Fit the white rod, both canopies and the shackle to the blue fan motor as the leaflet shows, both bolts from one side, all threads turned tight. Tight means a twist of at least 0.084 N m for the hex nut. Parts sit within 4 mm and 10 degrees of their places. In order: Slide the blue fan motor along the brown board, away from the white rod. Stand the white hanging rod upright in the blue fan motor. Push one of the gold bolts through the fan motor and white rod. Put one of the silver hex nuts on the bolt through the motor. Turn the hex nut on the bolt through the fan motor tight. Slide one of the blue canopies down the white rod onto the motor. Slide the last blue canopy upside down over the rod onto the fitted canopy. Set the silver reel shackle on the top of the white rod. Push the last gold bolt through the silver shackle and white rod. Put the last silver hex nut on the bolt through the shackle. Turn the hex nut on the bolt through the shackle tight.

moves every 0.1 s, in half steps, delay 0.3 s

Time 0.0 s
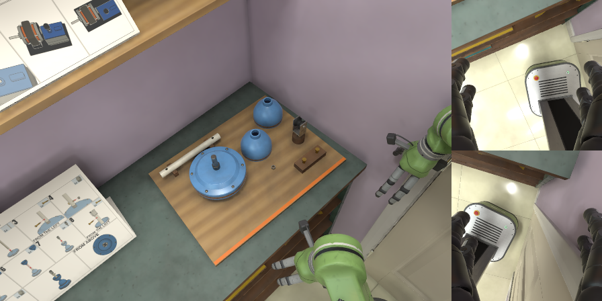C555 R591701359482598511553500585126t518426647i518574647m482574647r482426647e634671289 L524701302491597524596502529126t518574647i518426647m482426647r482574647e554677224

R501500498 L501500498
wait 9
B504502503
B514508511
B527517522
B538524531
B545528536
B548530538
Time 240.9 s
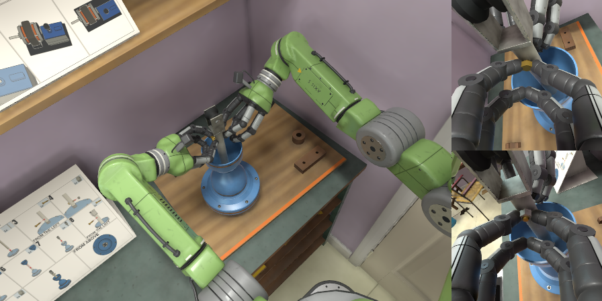C555 R482658372436546438451537579008t518488647i518512646m482506645r482495645e566636346 L468658366556550566547545424006t519511646i518489646m482494645r482503645e486652275

R502498496496500498500t501512495i499482492m500488494r500512494 L502498499505502503500i502541471
R502498496489500493500t501511495i499483492e490502513 L502498499511502507500i502541471e498500501
R502498496487500493500i499482492 L502498499512500506500i502541471
Li502541471
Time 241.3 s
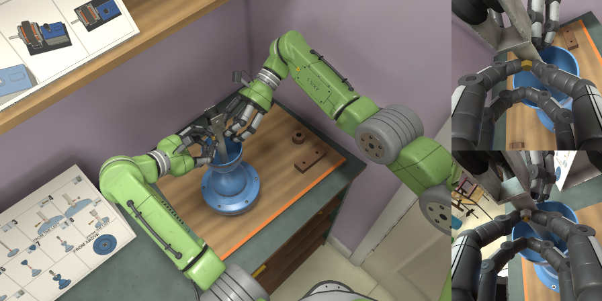C555 R482658372437546437451540578008t518488646i518512646m482506645r482495645e565635347 L468658366556550566547547425006t519511646i518489646m482494645r482503645e486653274

Li502541471
Li502541471
Li502541471
Rt500506497i500491496m500494497r500506497 Li502541471
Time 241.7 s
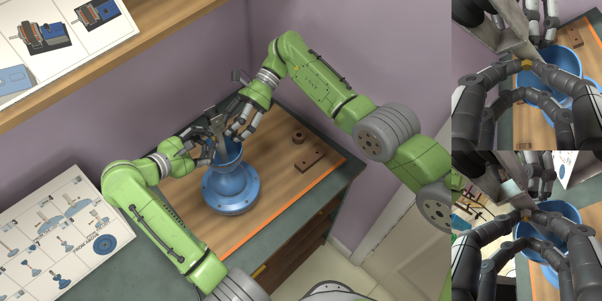C555 R482658371438544435453547575008t518488647i518512646m482506645r482495645e565635348 L468658366555548569545552428007t519511646i518488646m482494645r482503645e487654273

Rt499500500i500499500m500499500r500501500 Li502541471
Rt500499500i500501500m500501500r500499500 L502498499501500502500i503541471
Rt500498500i500502500m500501500r500499500 Li503541471
R502500499t501498500i500502500m500502500r500498500 Lt498472484i503541471
Rt500497500i500502500m500503500r500497500 Li503541471
Rt500497500i500503500m500507501r500493501 Li503541471
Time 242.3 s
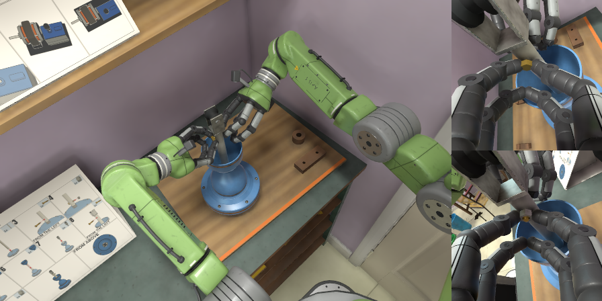C555 R482658371438544434453547575011t518487647i518513647m482507645r482493646e565635348 L468658366555548569545553428007t519511646i518488646m482494645r482503645e487654273

Rm500507501r500492501 Li503541471
Rm500506501 Li503541471
Li503541471
R500498497507500502500t500498500i500502500m500504500r500496500 L503500498495500497500i503541471
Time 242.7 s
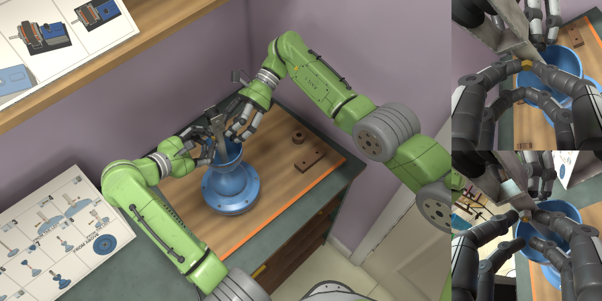C555 R482658371439544434453547575016t518483647i518516647m482511646r482490646e564635349 L468658366554548569545553428006t518511646i518489646m482494645r482503645e487654273

R500498497517500509500 L503500498485500491500i503541471
R499498498532500521500m500503500r500497500 L503500498474500483500t500472483i503541471
R500500500552500533500 L502500496456500473500i503541471
R498500501566500542500 L503498495444500465500i503541471
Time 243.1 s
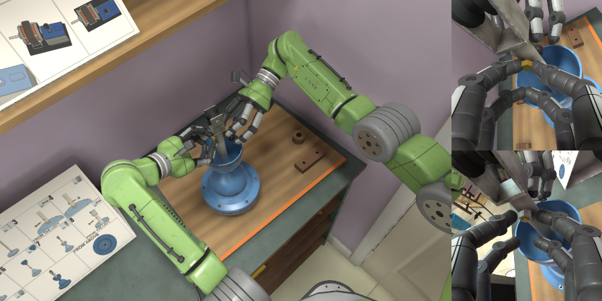C555 R482658371438545435453545576020t518482647i518518647m482517646r482483646e565636348 L468658366555548568545551427006t518511646i518489646m482494645r482503645e487653273

R498500501573500547500 L505498493436500461500i502541471
R500498503576500547500 L505496493436500461500i502541471
R500498503572500545500e521534468 L503498495439500464500i502541471e458426553
R500496503558500538500t500502499i500497499m500498499r500502499e517518476 L503498495448500470500i502541471e463446547
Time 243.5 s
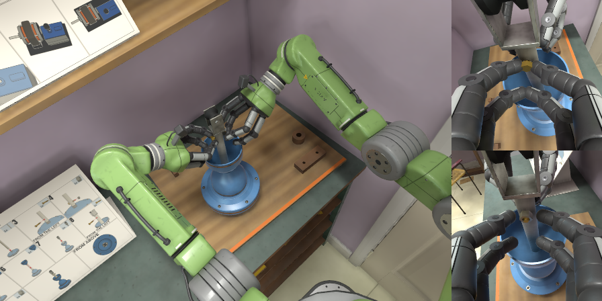C555 R481658372427550453447504585022t518481647i518519647m482519646r482481646e570644340 L469658365565555552552517417006t517511646i518489646m482494645r482503645e481644280

R500498500542502528500t500507498i500490497m500491497r500509497 L503498495465500479500i502541471
R503498498525502516500t500505500i500495500m500496500r500504500 L503498495480500488500i502541471e485480520
R503498498511500507500i500497501m500498501r500502501 Li502541471
Rt500498501i500498501m500499502r500501502 L503500498497500500500i502541471
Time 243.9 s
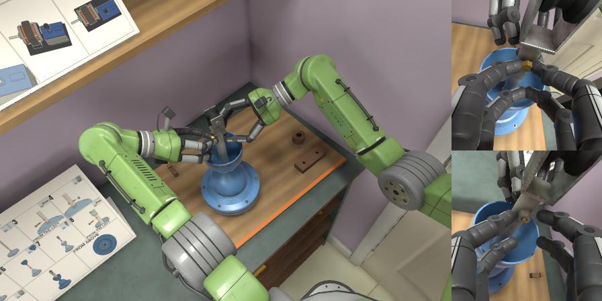C555 R480658374413542476455447572022t518481647i518519647m482519646r482481646e578653328 L469658364580553527550466420006t517511646i518489646m482494645r482503645e473628291

R500498497i500496500m500497501r500503501 Li502541471
Rm500495500r500505500 Li502541471
Rt500505499i500495498m500495498r500505498 Lt501472483i502541471
Rt500511496i500487494m500488494r500511494 Li502541471
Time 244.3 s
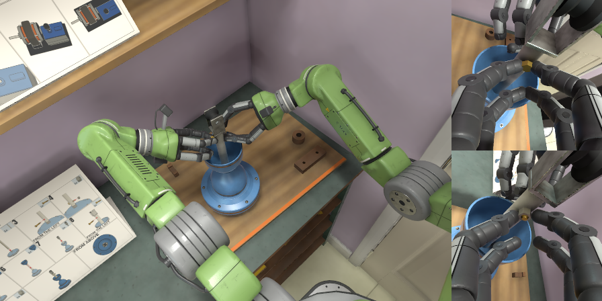C555 R480657374409538482460435565013t518484647i518513647m482515646r482485646e580656325 L470657363583550523548456424007t517511646i518488646m482494645r482503645e471625293

Rt500512496i500485493m500488494r500512494 Li501541471
R500498497496500498500t500508497i500490496m500495498r500505498 L503500498502500503500i501541471
R500500497489500493500i500489495 L503502498509500505500
R502500496476500486500t500508497i500488495m500495498r500505498 L503502500520500512500
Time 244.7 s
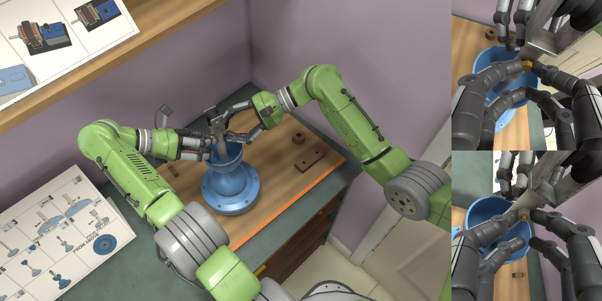C555 R480657374409538481460436565010t518485646i518511646m482508645r482492644e580656325 L470657363583550523548456424007t517511646i518489646m482494645r482503645e471625293

R502500496463500476500t500509496i500486494m500494497r500506497 L503500500532500521500
R503498495452500469500t500511496i500484493m500491496r500509496 L500500500541500526500
R503498495440500463500i500482492m500490495r500510495e462476555 L498498501550500532500e512534483
R503498495435500460500t500512495i500481491m500489495r500511495 L501498502556502535500
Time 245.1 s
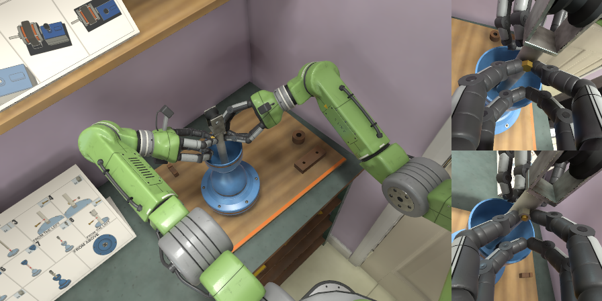C555 R480658374412541477456445571009t518486646i518511646m482506644r482494644e578654327 L469658364581552528550465421006t517511646i518489646m482494645r482503645e473629291

R503496495435500460500t501513494i500480490m500488494r500512494 L501498502557500537500
R505496493439500461500 L500498500553500532500
R505494493447500465500t501512495i500483493m500490496r500510496 L500498500548500528500
R503492495458500472500t500507497i500490496m500497499r500503499 L502498499537500521500
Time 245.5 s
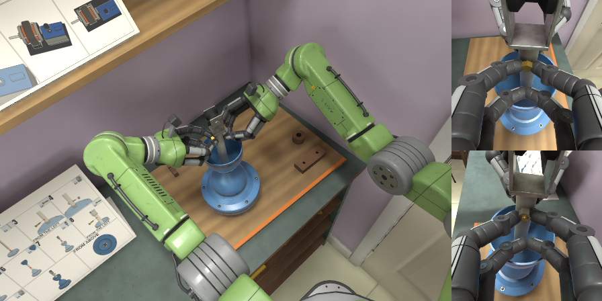C555 R481658373424549458447492585008t518487646i518511646m482506644r482494643e571647338 L469658365568556547553507415006t517511646i518489646m482494645r482503645e479641282

R503494495471500482500t500508497i500487495m500495498r500505498 L502498499525500516500
R502496496484500490500t500509496i500483492m500492496r500508496 L503498500515500509500
R502498496493500495500t501511495i500480491m500490495r500510495
Rt500506498i500490496m500495498r500505498
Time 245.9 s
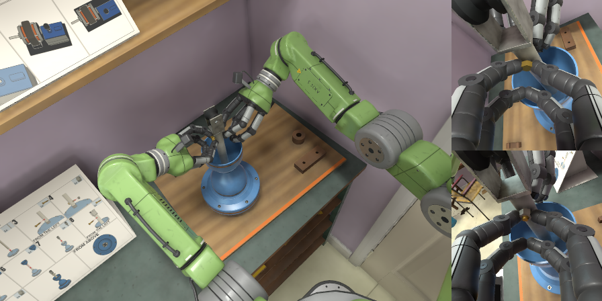C555 R482658371437546438451539578008t518487646i518512647m482506644r482494644e565637347 L468658366556550566547546425007t518511646i518489646m482494645r482503645e486652274

Rt501500500i500500501m500500501r500500501
Rt500499500i500501500m500501500r500499500
Rt500498500i500502500m500502500r500498500
Rt500498499i500502499m500502499r500498499
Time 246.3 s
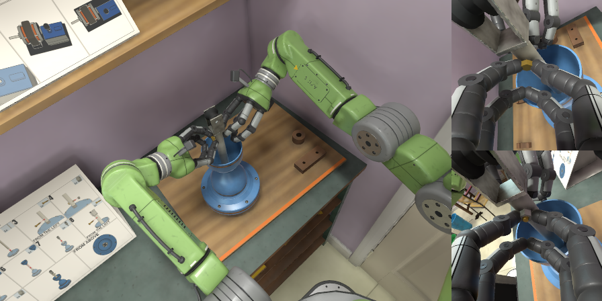C555 R482658371439544434454547575009t518487646i518512647m482506644r482494644e564635349 L468658366554548569545553428007t519511646i518488646m482494645r482503645e487654273

Rt500497500i500502500m500503500r500497500 L502498499501500502500
Rt500499500i500503500
R502500499i500502500
R502500499507500505500t500498500i500504500m500506501r500494501 L502500499496500495500
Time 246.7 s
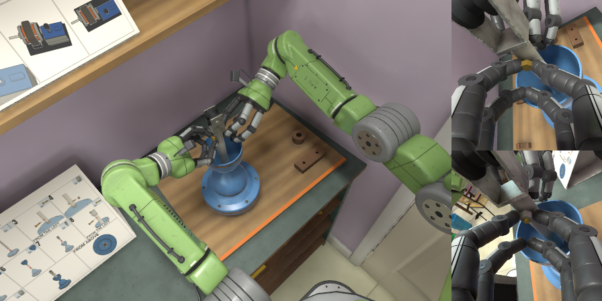C555 R482657371439544434454547575013t518485646i518515647m482508644r482492644e564635348 L468658366554548569545552428007t519511646i518488646m482494645r482503645e487654273

R502500499517500512500m500507502r500493502 L503500498487500490500
R500500500532500521500t500497501m500507502r500493502 L502500496474500483500
R501500502550500532500t500498500m500505501r500495501 L503500495456500473500
R501500502566500542500 L503498495444500465500
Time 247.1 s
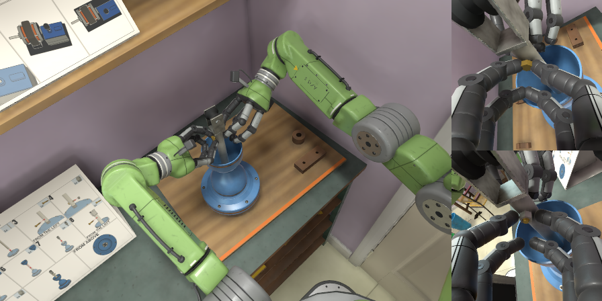C555 R482658371438544435453545576018t518484646i518518647m482511645r482489644e565636348 L468658366555548568546551427007t519511646i518488646m482494645r482503645e486654273

R498498501576500547500 L505498493436500461500
R498498501576500547500m500501500 L505498493436500461500
R500498503570500544500 L503498495440500463500
R500496503558500538500i500497499m500499500r500501500 L503498495449500471500
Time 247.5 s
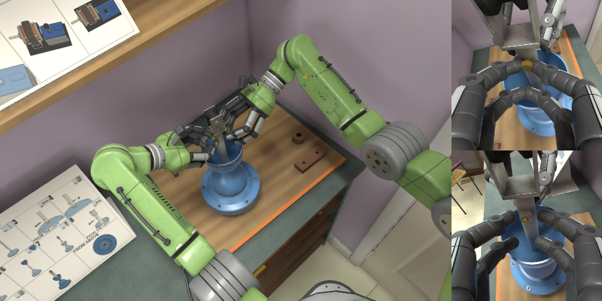C555 R482658372427550452447504585023t518481646i518520647m482518646r482482646e570644340 L469658365565555552552517417006t518511646i518489646m482494645r482503645e481644280

R500496503541500526500t500504499i500491497m500493498r500507498 L503498495464500480500
R502498499525500516500t500501500i500497499m500499500r500501500 L505500496479500489500
Rt500504501i500496501m500497501r500503501 L503500498
Rm500498501r500502501 L502500496497500500500
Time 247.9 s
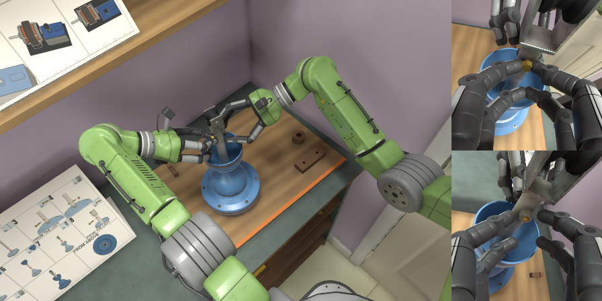C555 R480658374412542477456446572023t518480646i518519647m482519646r482481646e578656328 L469658364580553528550467420006t518511646i518488646m482494645r482503645e473626290

R502498499t500504501i500497501m500496501r500504501
Rt500506500i500496500m500495500r500505500 L503502498
Rt500505498i500494498m500495498r500504498
Rt500507497i500491496m500493497r500507497
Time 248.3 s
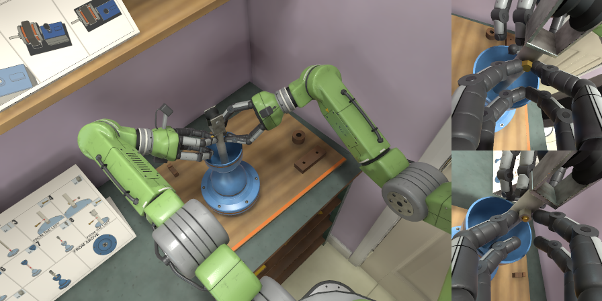C555 R480657374409538482460436565014t518484647i518514647m482515647r482485647e580658326 L470657363583551523548457424007t517511646i518488646m482494645r482503645e471623293

Rt500509497i500489496m500492497r500508497
R500498497496500498500 L503502498504500502500
R500500497488500494500 L503502498509500505500
R500500497476500486500i500489496 L503502498518502514500
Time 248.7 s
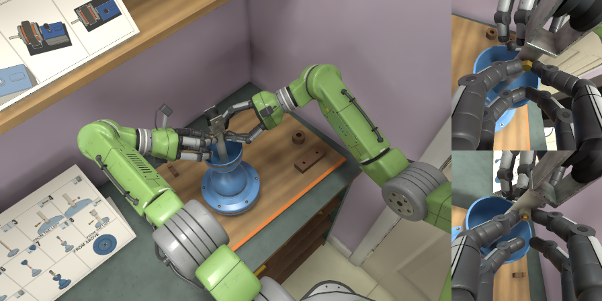C555 R480657374410538481459436565010t518486647i518512647m482509645r482491645e579658326 L469657364583551523548457424007t517511646i518488646m482494645r482503645e471623293

R502500496463500476500t501508497i500487495m500495498r500505498 L504502499530502519500
R503498495452500469500t501509496i500486494m500494497r500506497 L503500500541502526500
R503498495442500462500t501508496i500488495m500495498r500505498 L501500502550500532500
R503498495435500460500t500506497i500490496m500498499r500502499 L500498503556500535500
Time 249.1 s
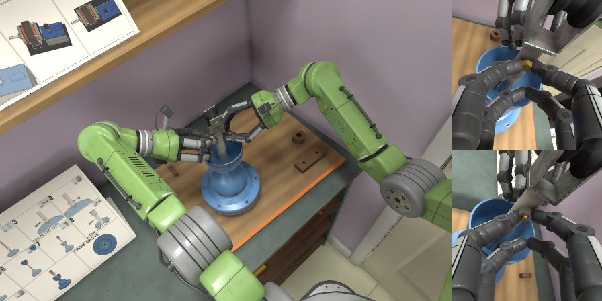C555 R480658374412541477456445571009t518487647i518512647m482506645r482493645e578656328 L469658364580553527550465421006t517511646i518488646m482494645r482503645e473627290

R505496493434500458500 L498498501558500535500
R505496493439500461500t500508497m500496499r500503499 L500498500553502532500
R503496495447500465500t500509497i500487495m500494498r500506498 L500498500545502528500
R502496496458500472500t500511495i500484493m500491496r500509496 L501498502536500523500
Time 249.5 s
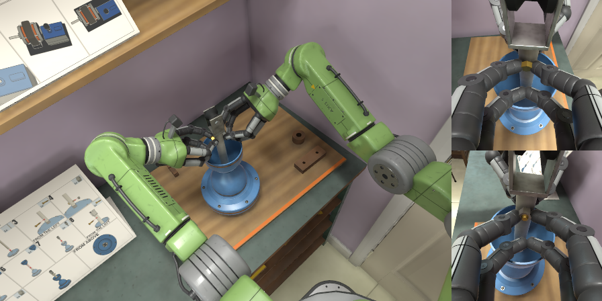C555 R481658373424549457447492584008t518487647i518511647m482506645r482494644e571646338 L469658365568557547553507416006t518510646i518488646m482494645r482503645e479642282

R502496496471500482500t500509496i500487494m500494497r500506497 L503498500525500516500
R502496496484500490500t501509496i500485494m500493497r500507497 L502500499515500509500
R502498496t501510496i500483493m500492496r500508496 L502500499508500504500
Rt500505498i500491497m500496498r500504498 Le489524509
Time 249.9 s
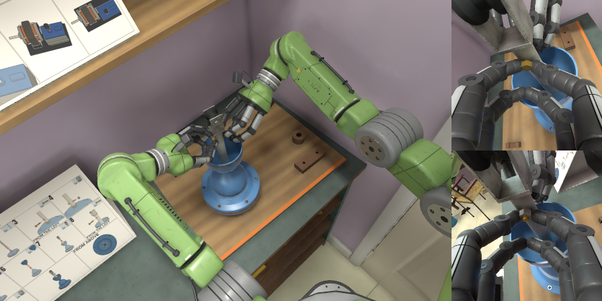C555 R482658372437546437451539578008t518487647i518512647m482506645r482494645e565636347 L468658366556551566547546425007t518511646i518488646m482494645r482503645e485653275

R502500496500500500500t499500500i500499500m500500501r500501500 Le487522510
Rt500499500i500501500m500501500r500499500
R500500497t500498500i500502500m500502500r500498500 Le491512507
Rt500498500i500502500r500498500
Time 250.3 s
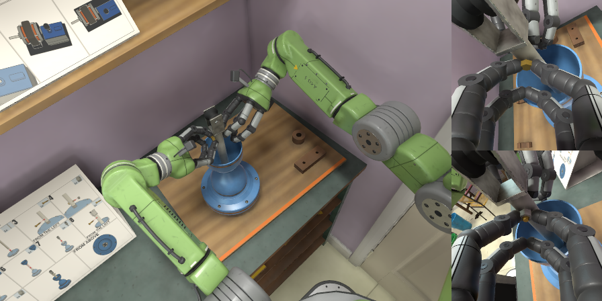C555 R482658371439544434453547575009t518487647i518512647m482506645r482494644e564635349 L468658366554548569545553428007t519511646i518488646m482494645r482503645e486656273

Rt500497500i500503500m500503500r500497500
Rt500497500i500504500m500504500r500496500 Le493512508
Rm500503500r500497500 Lt499473484i500542469e492512506
Rm500505501r500496501 Le492512506
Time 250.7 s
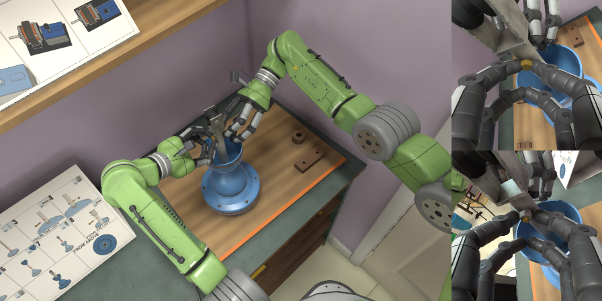C555 R482658371439544434453547575013t517485647i518515647m482508645r482492645e564635349 L468658366554548569545553428007t519511645i518488646m482494645r482503645e486656274

Rt501500499i500500499m500505501r500496501 Le492512506
R502498499507500505500t501498499i500501499m500507501r500493501 L503498498495500497500
R502498499516500510500t501498500r500494501 L503500498485500491500
R502500499532500521500 L503500498474500483500
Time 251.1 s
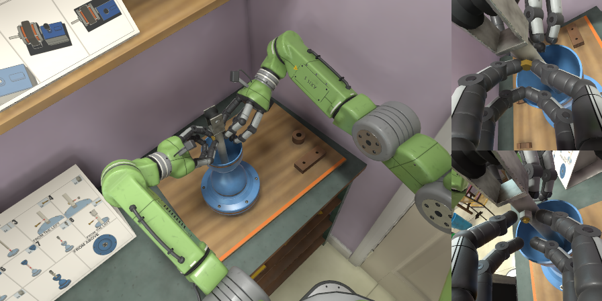C555 R482658371439544434453547575020t517482647i518518647m482512645r482488645e564635349 L468658366554548569545553428007t519511646i518488646m482494645r482503645e486656274

R500500500552500533500e510516484 L505500496458500472500e469468538
R498500501566500542500m500501500 L503498495446500467500
R500500503576502547500 L503498495436500461500
R501498502576502547500 L505496493436500461500
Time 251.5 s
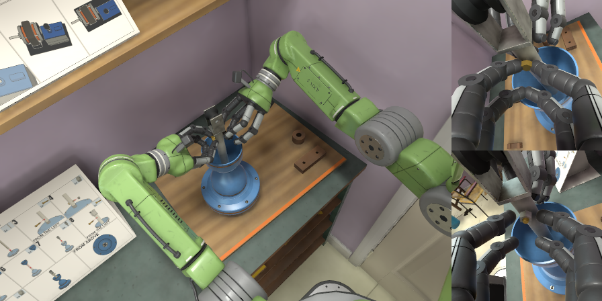C555 R482658372435547440450533580022t518480647i518519646m482518646r482482646e566637346 L468658366558551563548541423006t518511646i518489646m482494645r482503645e484653276

R500496503572500545500 L505496493439500464500
R498498501558500538500t500502500i500498500m500499500r500501500 L503498495448498470500
R500498500541500526500t500507497i500491497m500491497r500509497e514522479 L503500495464498477500e475448530
R502498499524500514500t500505499i500496500m500496500r500504500 L502500496480500488500
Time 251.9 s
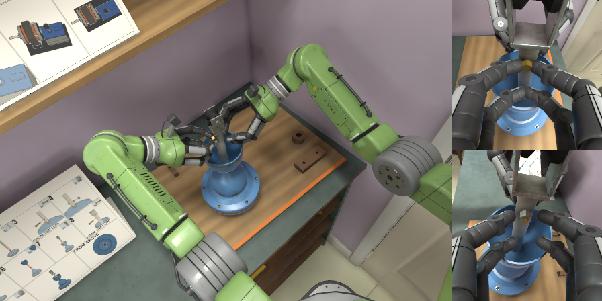C555 R481658373419548467450471581023t519480647i518519646m482519646r482481646e575647333 L469658364574556539552489416006t518511646i518489646m482494645r482503645e476638286

R502498499511500507500t500504501i500497501m500497501r500503501
Rt500497502i500499502m500499502r500501502e493540508 L505500496497500500500
Ri500496501m500497501r500503501e493538511
Rt500502500i500499500m500499500r500501500
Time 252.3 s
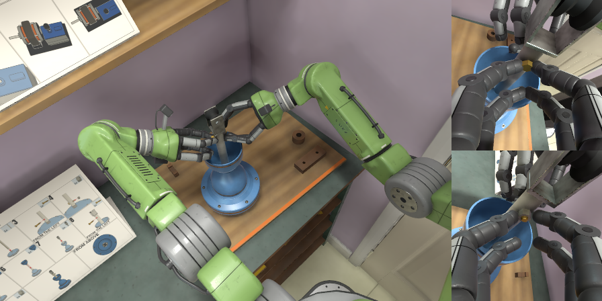C555 R480657374410539481459437566013t519485645i518514645m482514645r482486645e580654325 L469657364583551524548457423007t517511646i518489646m482494645r482503645e471626292

Rt500509497i500491496m500492496r500509496
Ri500492496r500507496
hold
R500498497496500498500m500498500e493504508 L503502498502502503500e498496504
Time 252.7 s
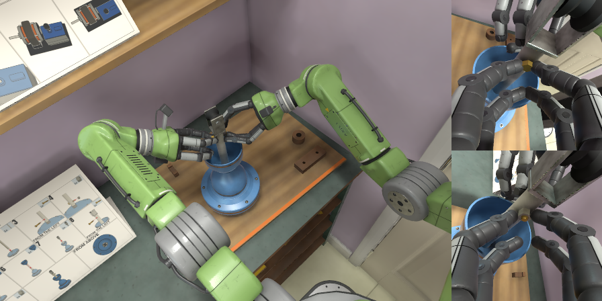C555 R480657374410538482460436565013t519483647i518513647m482513647r482487647e580657326 L470657364583551524548456424007t517511646i518489646m482494645r482503645e471626292

R500498497488500494500r500501500 L503502498509502505500
R500500497476500486500i500492497m500498500r500502500 L502502499520500512500
R502500496463500476500t500507497i500491496m500497498r500503499 L502502499530500519500
R503498495451500470500t500508497i500489495m500495498r500505498 L502500499541502526500t501472484i499541471
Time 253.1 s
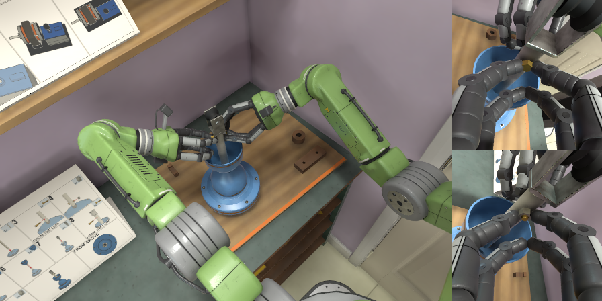C555 R480658374410539481459437566010t518486646i518512646m482507644r482493644e579658326 L470657364582551524549458423007t517511646i518489646m482494645r482503645e471625292

R505498493440500463500t500509497i500487495m500494498r500506498 L501498502550502532500
R505498493437500458500t500507498i500490496m500497499r500504499 L500498503556500535500
R505496493437500458500 L498498501557500534500
R505494493439500461500 L500498500553500532500
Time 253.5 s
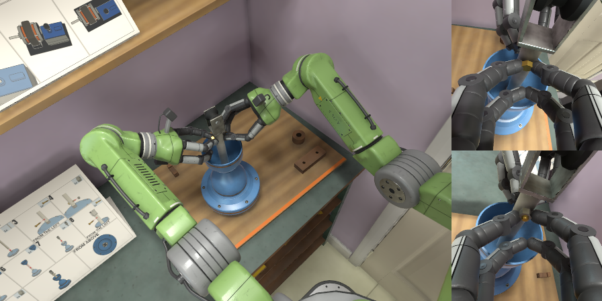C555 R481658374417546469451464579008t518487646i518512646m482507644r482493644e575652332 L469658364575556535552482417006t518511646i518489646m482494645r482503645e476635287

R503494495444500465500t501508496i500487494m500494497r500506497 L500498500546500530500
R505496496460500475500t501510496i500485493m500492496r500508496 L502498499535500521500
R503496498t501511495i500482492m500490495r500510495
Rt501509496i499484493m500492496r500507496
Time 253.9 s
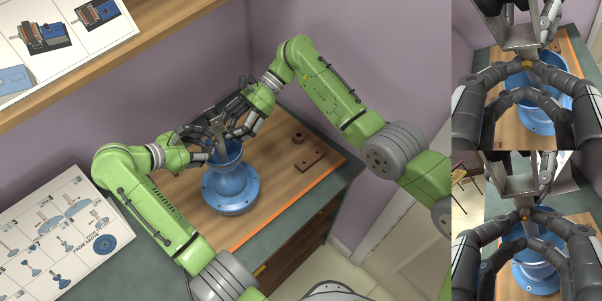C555 R482658372430549448447513584009t518487646i518512646m482507644r482494644e568641343 L468658365563555556551525418006t518511646i518489646m482494645r482503645e482650278

Rt500506498i499489496m500497499r500503499
R503496498500500500500i499489496
Ri499489496
Ri499489495
